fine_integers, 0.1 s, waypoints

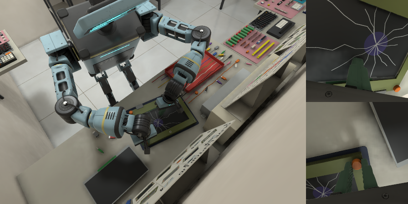R 622 -89 47, 0 0 -100, -9 -100 0, 19. L 519 68 29, -3 -34 -94, -9 -94 34, 0. Base. Camera 899 -174 907, -45 24 -86, 52 86 -4
62156,-8887,4718,31376,-1379,38,1870,51857,6844,2903,27882,-1266,-213,0,0,0,0

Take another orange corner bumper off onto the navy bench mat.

62200,-8910,5878,31437,-1532,-17,0,51851,6851,1702,27940,-1232,-225,0,15,0,-2
